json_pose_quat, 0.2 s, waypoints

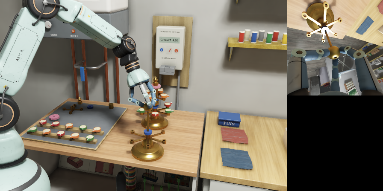R 290 -429 226, -22 -46 -86, -4 -88 47, 29, tips 0 -23 134, 18 10 148, -20 12 148. Base. Camera -695 -660 676, 90 23 -38, 25 -97 0
{"arm": {"position": [0.290, -0.429, 0.226], "rotation": [0.241, 0.964, -0.046, -0.101], "gripper": 0.029, "thumb": [0.000, -0.023, 0.134], "index": [0.018, 0.010, 0.148], "middle": [-0.020, 0.012, 0.148]}, "base": [0.000, 0.000, 0.000]}

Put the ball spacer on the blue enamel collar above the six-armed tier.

{"arm": {"position": [0.291, -0.429, 0.181], "rotation": [0.242, 0.964, -0.045, -0.100], "gripper": 0.014, "thumb": [0.000, -0.020, 0.132], "index": [0.008, 0.005, 0.145], "middle": [-0.011, 0.007, 0.145]}}
